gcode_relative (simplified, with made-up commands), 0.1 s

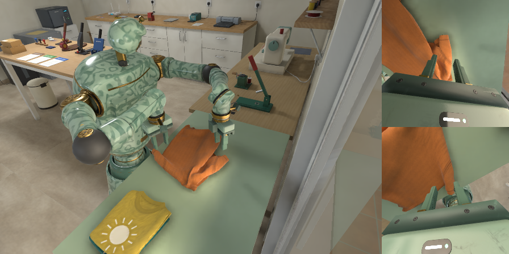R 357 -98 904, 1 1 -100, -35 -94 -1, 41. L 584 3 922, 3 1 -100, 83 -56 2, 41. Base. Camera 836 -614 1492, -43 68 -59, 86 51 -4

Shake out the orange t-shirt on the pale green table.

T1 G91 G1 X5.9 Y-1.8 Z1.1 A0.0 B-0.2 C0.2 S40.7
T2 G91 G1 X-2.4 Y-2.9 Z-4.8 A-0.2 B0.4 C3.5 S40.7
